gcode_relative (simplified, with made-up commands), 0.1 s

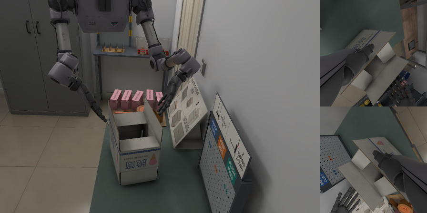R 560 -77 1232, 7 100 -5, 31 -7 -95, 29, tips 56 104 74, 30 143 97, 5 153 102, -20 144 97, -44 120 88. L 569 134 1233, -3 -100 -5, -31 -3 95, 28, tips 56 -104 74, 30 -141 100, 5 -153 102, -20 -145 97, -44 -120 88. Base. Camera 1499 -258 1803, -77 35 -53, 36 93 8

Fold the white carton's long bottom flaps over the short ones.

T1 G91 G1 X0.7 Y12.7 Z-2.4 A0.6 B-0.1 C0.1 S29.6
T2 G91 G1 X0.4 Y-12.3 Z-3.0 A-0.7 B0.2 C-0.5 S28.4
